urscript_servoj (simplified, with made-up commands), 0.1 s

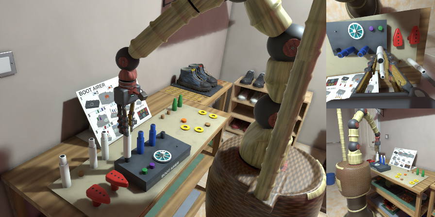R joints -25 4 32 97 2 45 25, 496 221 224, 0 2 -100, 3 100 2, 21. Torso joints 252. Camera -84 816 741, 51 -73 -45, -80 -60 6
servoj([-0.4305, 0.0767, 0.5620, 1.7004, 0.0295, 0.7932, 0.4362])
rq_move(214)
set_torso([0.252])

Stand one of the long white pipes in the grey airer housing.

servoj([-0.4304, 0.0792, 0.5660, 1.7016, 0.0302, 0.7840, 0.4361])
rq_move(236)
